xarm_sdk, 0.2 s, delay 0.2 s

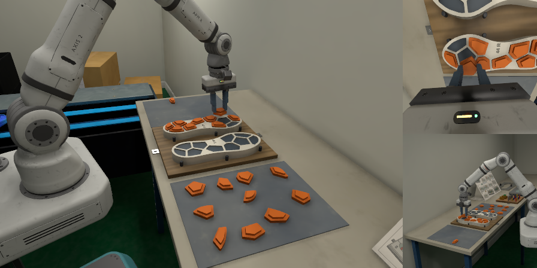R 613 -17 73, 5 -5 -100, -95 30 -7, 32. Base. Camera 27 -656 456, 54 68 -50, 79 -61 2
arm.set_servo_cartesian([613.1, -17.4, 72.5, -176.2, -1.6, -107.6])
arm.set_gripper_position(245)
base.move(0.0, 0.0, 0.0)

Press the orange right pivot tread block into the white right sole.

arm.set_servo_cartesian([618.7, -37.7, 58.1, -175.8, -2.7, -102.7])
arm.set_gripper_position(218)
